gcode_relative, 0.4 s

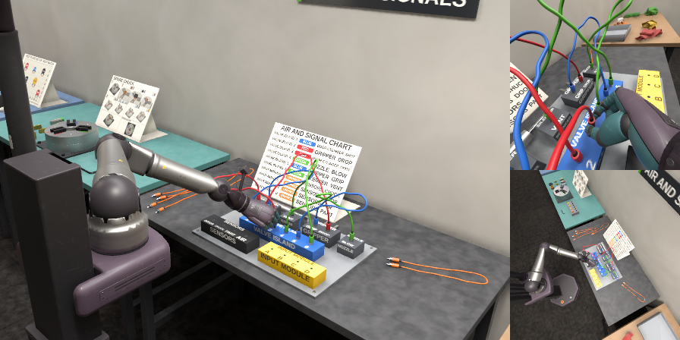R 672 14 890, 69 7 -72, 9 -100 0, 2, tips 17 34 124, 16 58 125, 6 45 62, -10 43 56, -22 42 51. Base. Camera -502 -912 1726, 69 60 -40, 66 -75 2

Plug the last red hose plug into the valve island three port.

G91 G1 X-0.1 Y-0.1 Z-2.5 A0.0 B0.0 C0.0 S0.4
M100 (thumb) -0.9 3.4 -1.6
M100 (index) 0.6 -3.0 -1.3
